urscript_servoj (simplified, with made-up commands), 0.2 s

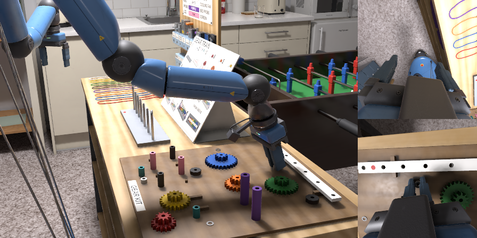R joints 32 24 58 8 -64 -22, 571 -489 26, 33 -7 -94, -20 -98 0, 15. L joints 50 12 101 0 -113 -13, 350 538 154, 0 0 -100, 60 -80 0, 94. Torso joints 768. Base. Camera -214 -1207 524, 52 78 -34, 83 -56 -3
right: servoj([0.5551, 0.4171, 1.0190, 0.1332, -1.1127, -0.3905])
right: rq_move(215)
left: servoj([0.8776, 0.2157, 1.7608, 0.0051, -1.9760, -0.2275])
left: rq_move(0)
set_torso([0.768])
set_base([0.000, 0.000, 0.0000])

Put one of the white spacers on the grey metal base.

right: servoj([0.5526, 0.3953, 1.1093, 0.1283, -1.1798, -0.3780])
right: rq_move(255)
left: servoj([0.8788, 0.2157, 1.7607, 0.0056, -1.9758, -0.2285])
set_base([0.000, 0.000, -0.0002])
